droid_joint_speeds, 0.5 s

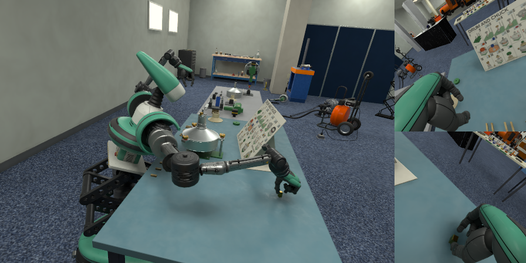R joints 98 91 -71 88 96 -56 8, 577 -521 33, 3 18 -98, 99 -15 1, 11, tips 15 29 124, 16 66 125, 7 43 74, -10 41 66, -21 39 60. L joints 144 85 -62 117 107 -97 31, 415 302 312, 12 -13 -98, -97 19 -14, 11, tips 15 -28 125, 15 -66 125, 7 -43 74, -10 -40 66, -21 -39 60. Torso joints 81. Base. Camera -91 -1146 598, 35 86 -37, 93 -35 8

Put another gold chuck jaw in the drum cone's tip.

[0.01, -0.04, 0.05, 0.18, -0.47, -0.14, 0.21, 0.89, 0.000, 0.000, 0.000, 0.000, 0.000, 0.000, 0.000, 0.000, 0.000, 0.000, 0.000, 0.000, 0.000, 0.000, 0.000, 0.00, 0.00, 0.00, 0.00, 0.00, 0.00, 0.00, 0.88, 0.000, 0.000, 0.000, 0.000, 0.000, 0.000, 0.000, 0.000, 0.000, 0.000, 0.000, 0.000, 0.000, 0.000, 0.000, 0.000, 0.000, 0.000, 0.000]
